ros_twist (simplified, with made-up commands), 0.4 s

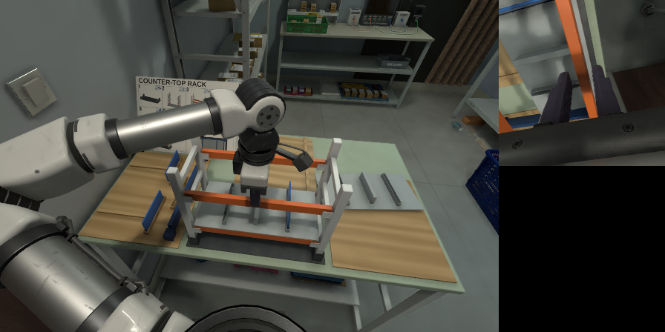R 572 -32 1058, 0 0 -100, -98 18 0, 24. Base. Head -2 45. Camera 252 -3 1468, 71 -3 -70, -4 -100 0

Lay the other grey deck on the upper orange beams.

twist: {linear: {x: 0.059, y: -0.013, z: 0.129}, angular: {x: -0.16, y: -0.10, z: 0.26}}
gripper: {position: 0.034}
cmd_vel: {linear: {x: 0.000, y: 0.000}, angular: {z: 0.000}}
head: {pan: 0.00, tilt: 0.00}
